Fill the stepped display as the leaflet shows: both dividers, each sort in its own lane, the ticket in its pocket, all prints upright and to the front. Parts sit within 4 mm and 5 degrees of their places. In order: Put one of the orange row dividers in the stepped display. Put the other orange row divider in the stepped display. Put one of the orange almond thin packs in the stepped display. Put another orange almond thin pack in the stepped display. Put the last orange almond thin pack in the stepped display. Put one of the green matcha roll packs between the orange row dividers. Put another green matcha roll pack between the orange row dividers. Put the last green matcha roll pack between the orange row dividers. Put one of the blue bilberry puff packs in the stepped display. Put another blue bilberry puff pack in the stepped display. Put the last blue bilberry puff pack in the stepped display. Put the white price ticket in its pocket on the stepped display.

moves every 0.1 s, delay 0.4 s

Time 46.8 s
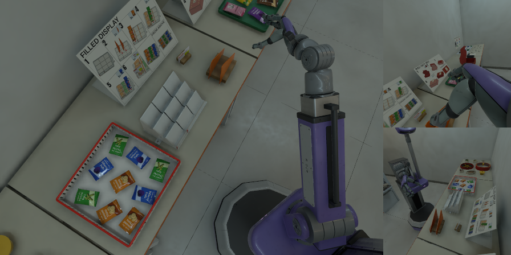C570 R559682399428561533534490594093t515490622i521603619m504605623r487605619l472601598e592670336

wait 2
Ri501500500r500493502l500498501
Ri502500500m501500500r500464501l501481507
Rm502500500r501442485l504457503
Rm502500500r503440464l509440482
Ri501500500r504463462l509453467
Rr503485473l507476471
Rl502495487
Rr500499494l502498494
R496504502501498494500t500504500i500497501m500496500l501499497
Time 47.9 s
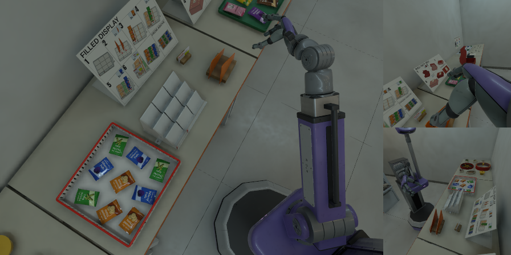C570 R559682399428561533534490594093t515490622i523603619m506605623r490539598l477546595e592670336

R489512505504496485500t500507500i500494502m500493500
R482519508506493476500t500510500i500491503m500490500
R477523509508490469500t500511500i500492502m500489500
R475526510510487465500t500511500i500491502m500489500
R475527510511485465500t500511500i500491501m500489500
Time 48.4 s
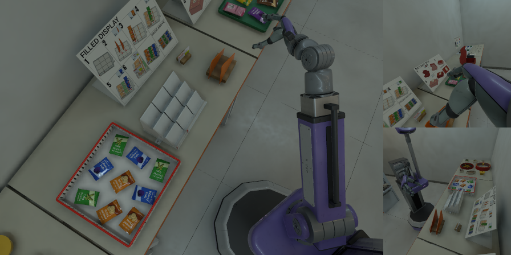C570 R559683400431565532532488594093t515492622i524602620m506603623r491532579l481533571e590671337

R474530511511481467500t500510500i500490501m500489500
R474532512510478470500t500507500i500489500m500489500
R473538514508473475500t500506500i500489500m500489500
R471542516504468481500t500505500i500490500m500489500
R474542517496465489500t500506500i500490500m500495500
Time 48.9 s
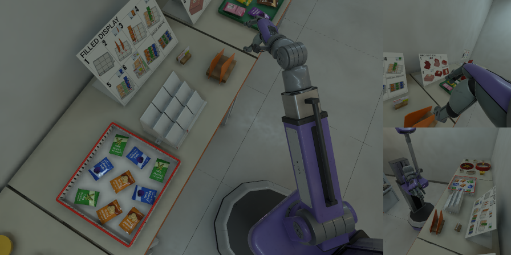C570 R548696404466588534499464593063t515509622i524587623m506586623r491532578l481532571e575676342

R477538518487465495500t500507500i500494500m500495500
R482533517481467500500t500507500i500495500m500496500
R486528515477470503500t500507500
R490524512475473505500
R492522511474475505500t500502499i500498499m500498499
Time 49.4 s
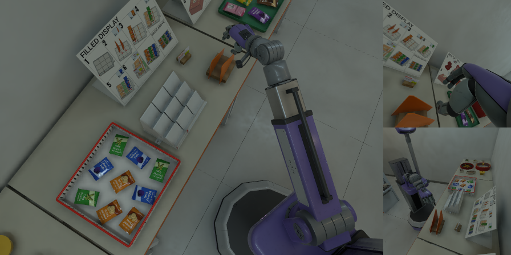C570 R535716412482595527443468576037t515519622i524571623m506571623r491532578l481532571e571686360

R495522509478480504500t500506498i499496499m500496499r500499498l501500499
R497523506483486503500t500502500i500501500m501500500r500499500l501500500
R499517503490492502500i500501501m500501501
R500509501
R501500499499499501500m500501500
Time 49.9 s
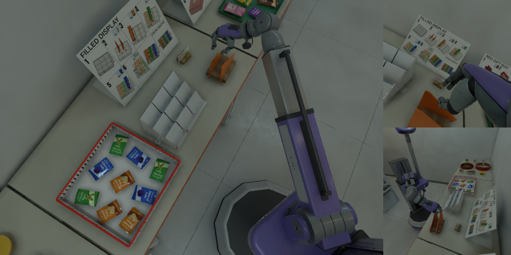C570 R528730417476595480414489549025t515527622i524566623m506567623r491532578l481532571e572693395

Rr500500499
hold
hold
hold
hold
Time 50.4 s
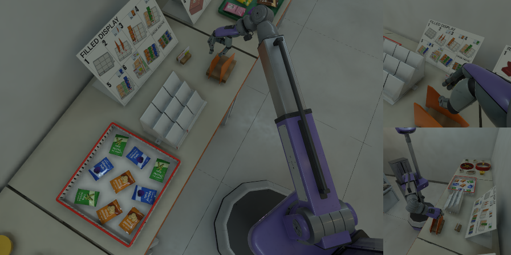C570 R528735417477591466409492541024t515528622i524567623m506567623r491531579l482532571e572698402

hold
R501498499
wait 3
R500508495
R500517491
R500521492
R501518496
R501515499
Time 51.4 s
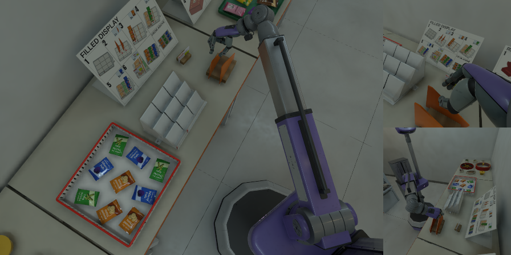C570 R528736417477591466409492541024t515528622i524567623m506567623r491531578l482532571e572699401

R501513500
R500507500
R500502499500500500500
hold
R501499499
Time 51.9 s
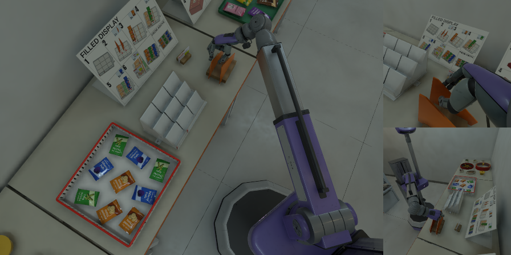C570 R528745415476591466409492541024t515528622i524567623m506567623r491531578l482532571e572707399

hold
Rt501511499i498495499m498497500
Rt502513497
Rt502514497m498497500
Rt502513496i499497499m499496500
Rt502511497i500497499
Rt501507498i500497499m500496500
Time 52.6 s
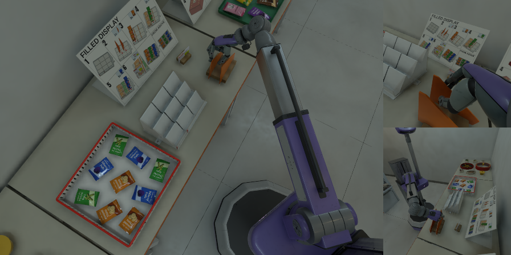C570 R528746415477591466409492541016t516534622i522564623m505566623r491531578l482532571e572707399

Rt501510496m500496500
Rt501512495
Rt501513494
Rt501514493i499497500m500496500
Rt501515491
